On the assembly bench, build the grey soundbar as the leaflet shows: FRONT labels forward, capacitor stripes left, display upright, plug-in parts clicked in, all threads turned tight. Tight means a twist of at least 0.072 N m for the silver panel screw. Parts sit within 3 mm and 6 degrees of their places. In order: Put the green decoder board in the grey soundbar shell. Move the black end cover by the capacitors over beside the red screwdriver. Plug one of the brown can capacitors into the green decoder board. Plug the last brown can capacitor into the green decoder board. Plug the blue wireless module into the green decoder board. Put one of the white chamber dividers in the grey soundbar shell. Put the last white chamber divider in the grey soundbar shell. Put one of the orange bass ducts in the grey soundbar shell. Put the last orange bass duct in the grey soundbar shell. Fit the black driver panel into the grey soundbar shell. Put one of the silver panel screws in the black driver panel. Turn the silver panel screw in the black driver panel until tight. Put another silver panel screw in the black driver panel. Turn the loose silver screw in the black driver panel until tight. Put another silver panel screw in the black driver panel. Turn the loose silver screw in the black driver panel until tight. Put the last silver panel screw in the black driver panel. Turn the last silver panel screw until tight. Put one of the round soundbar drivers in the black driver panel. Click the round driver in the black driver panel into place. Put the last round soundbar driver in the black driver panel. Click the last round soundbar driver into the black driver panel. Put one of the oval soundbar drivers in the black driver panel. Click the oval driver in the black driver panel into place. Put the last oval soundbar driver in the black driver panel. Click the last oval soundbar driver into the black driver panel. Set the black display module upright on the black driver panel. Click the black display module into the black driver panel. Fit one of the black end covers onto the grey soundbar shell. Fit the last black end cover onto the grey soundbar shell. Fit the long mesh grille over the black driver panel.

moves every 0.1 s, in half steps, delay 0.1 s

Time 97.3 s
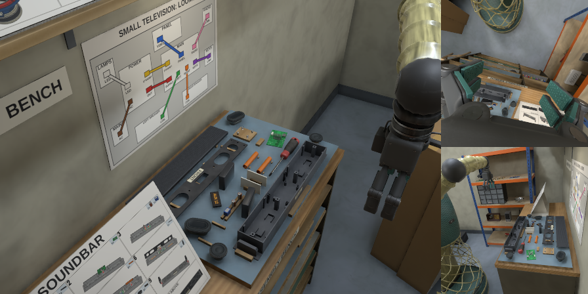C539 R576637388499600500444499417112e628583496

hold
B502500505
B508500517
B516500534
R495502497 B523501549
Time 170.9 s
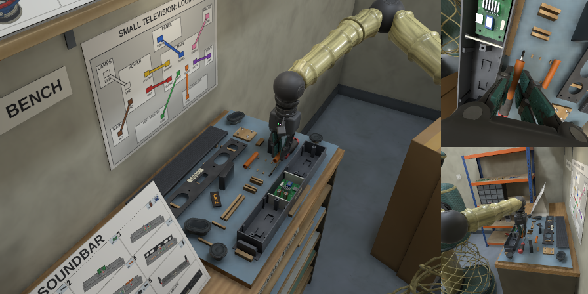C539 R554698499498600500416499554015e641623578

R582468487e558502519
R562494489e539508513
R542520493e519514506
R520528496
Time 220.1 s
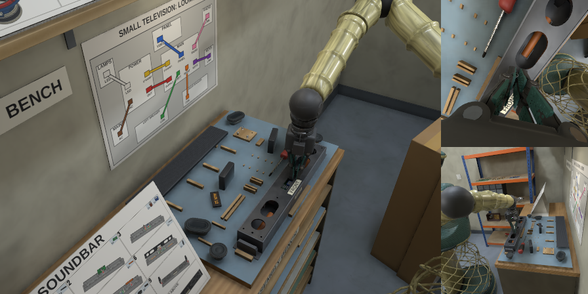C539 R555703479499600500595500469015e627606567

hold
hold
R504500498500468500500
R508500498500424500500
R511500499500402500500
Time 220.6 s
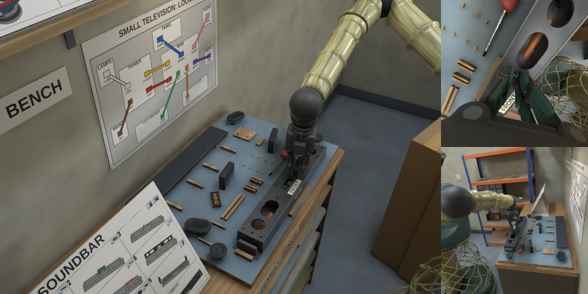C539 R556703479499600500600501495015e627607568

R510500501500396500500e508520511
R510500501500398500500e509522513
R509500504500398500500e510518510
R507500505500398500500e510516510
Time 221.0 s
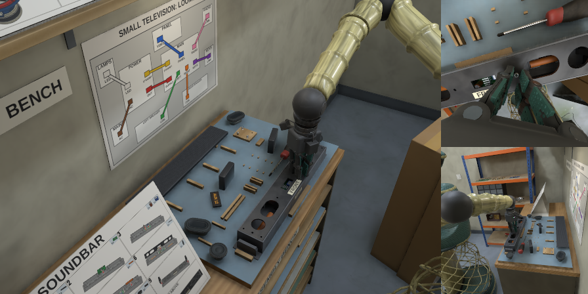C539 R558703479499600500581501558015e629610570

R505500509500398500500
R503500510500398500500
R503500510500396500500
R500500509500396500500e509516509
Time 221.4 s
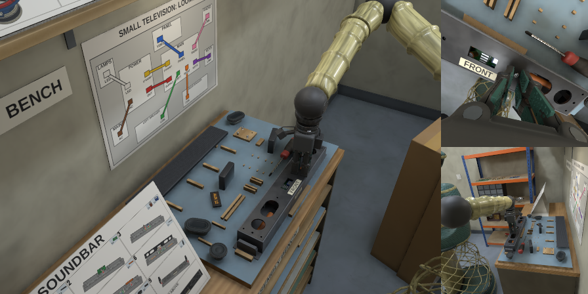C539 R559703481499600500519500598015e631613572

R498500508500396500500e507518510
R498500508500398500500
R495500507500398500500
R492500507500398500500
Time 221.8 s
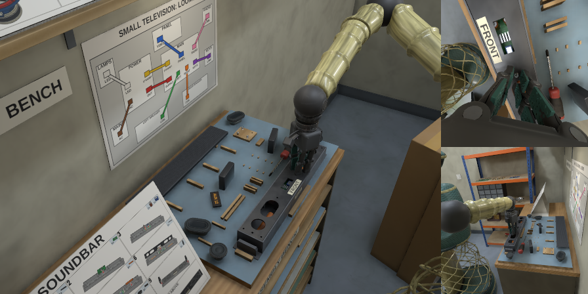C539 R558703484499600500437500578015e633616574

R491500505500398500500e500514504
R493500504500398500500e496516502
R492500502500398500500e496510502
R488500499500398500500e493506499
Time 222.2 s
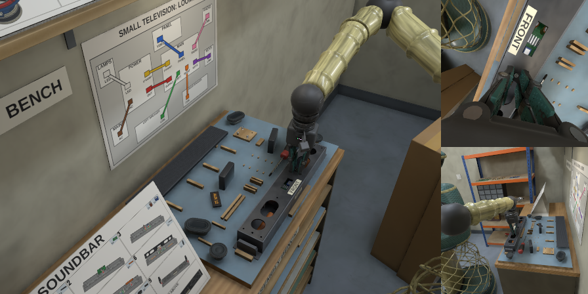C539 R557703485500600500403500522015e632618574

R489500497500398500500e493506499
R489500497500398500500e493504499
R491500496500396500500e493504499
R492500493500398500500e490508499
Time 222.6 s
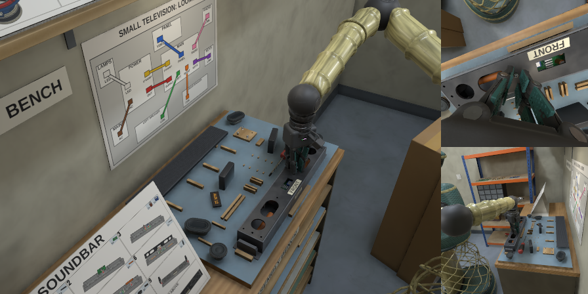C539 R555703484500600500414500449015e630619574

R494500489500396500500
R496500488500394500500
R498500488498392501500
R498500488498394501500
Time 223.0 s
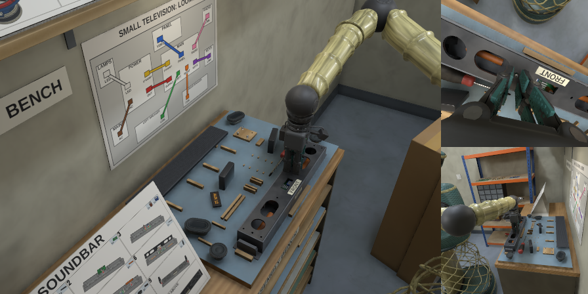C539 R553703483500600500476500403015e628620573

R501500488500394500500e493508499
R503500489500394500500e493512499
R504502491500406500485e496510500
R503502494500446500500
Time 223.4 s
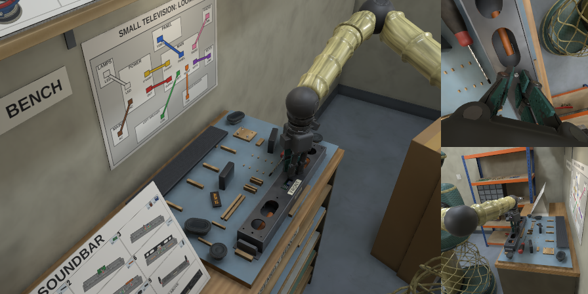C539 R554703480500600500558500418010e627622573

R501500497500482500500
hold
R500500500500514500500
R497500504500554500500
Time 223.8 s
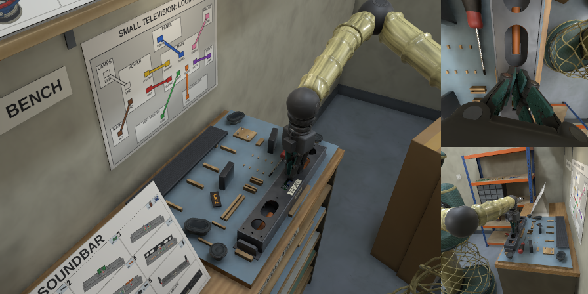C539 R554703480500600500562500421008e627622573

R497500506500590500500
R498500508500606500500e506498503
R499500510500608500500
R501500511500606500500
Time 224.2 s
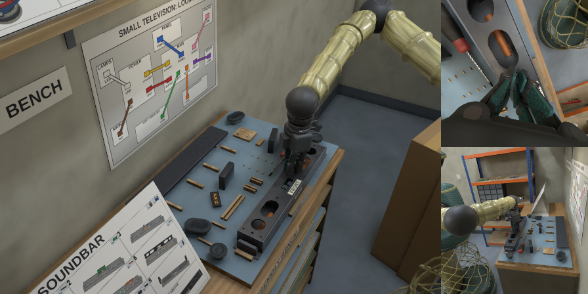C539 R553703482500600499503499400008e628621573

R503500510502606499500
R505500509502606499500e508498502
R507500508502606499500e509500504
R507500505500604500500e507498501
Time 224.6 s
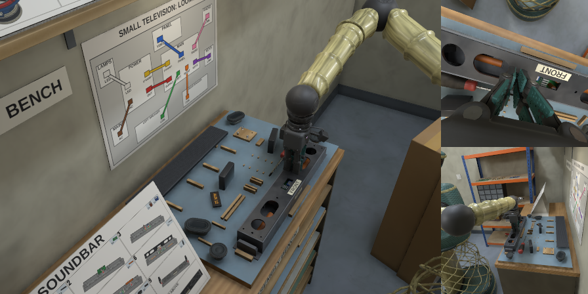C539 R554703484500600499431499427008e630620574

R509500504500602500500e510492501
R510500501502602499500e509494504
R511500499501602497500
R511500499499602498500
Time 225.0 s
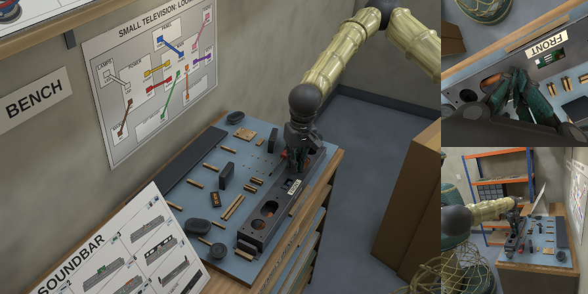C539 R556703485499600500400499495008e632619574

R510500497500602500500
R509500495500602500500
R508500493499604498500e498496496
R507500492499602498500e499496498
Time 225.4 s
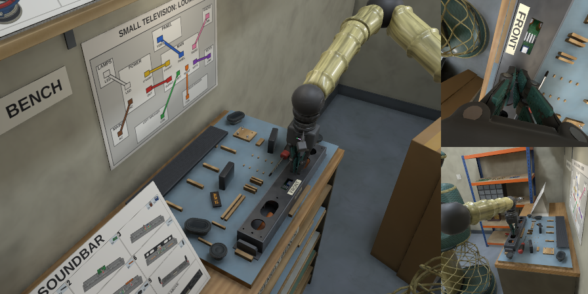C539 R558703484499600500425500566008e633616574

R506500490500602500500e494492494
R503500489502602499500e492488493
R501500488501602497500e489488492
R499500489500602500500
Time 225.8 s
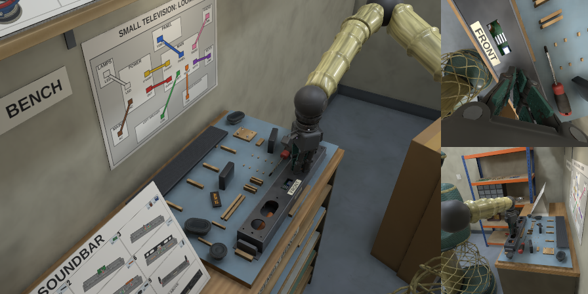C539 R559703482500600500491500600008e631614572

R497500490500604500500
R495500491500604500500
R493500492500602500500e491490491
R493500492500602500500e488494491
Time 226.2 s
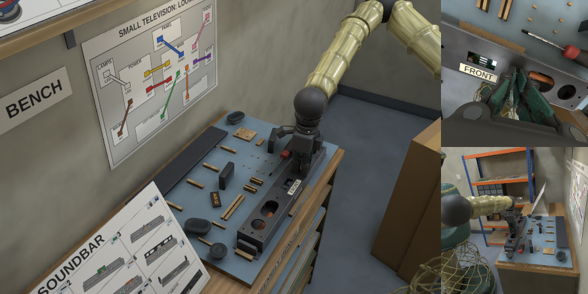C539 R558703480500600500563500578008e629611570

R492500493500602500500
R491500496500602500500
R490500499500606500500
R488500499502606499500e491488491
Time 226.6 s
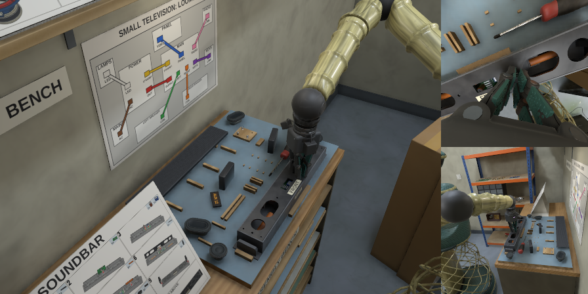C539 R556703479499600499600501503008e627607568

R493500499502576499500e493494495
R497500499500532500500
hold
hold
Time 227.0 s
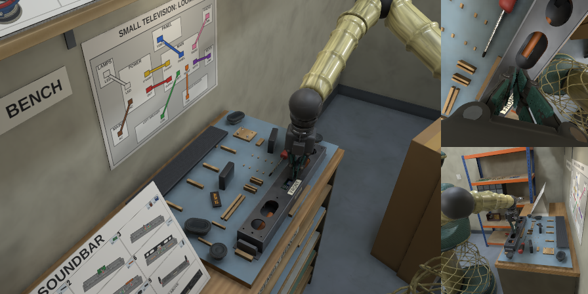C539 R555703479500600500595500469008e627607568

R500500500500500500510
R500500500500500500507
hold
hold
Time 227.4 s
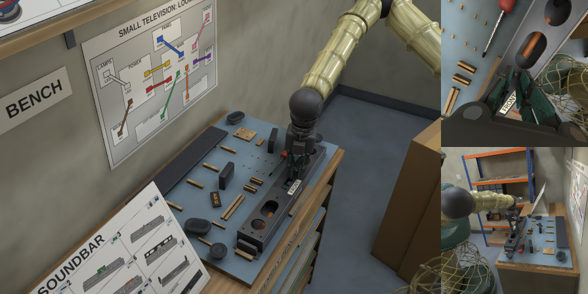C539 R555703479500600500595500469015e627606568

R502500499500486500500
R505500497500446500500
R510500497500410500500
R512500501500398500500
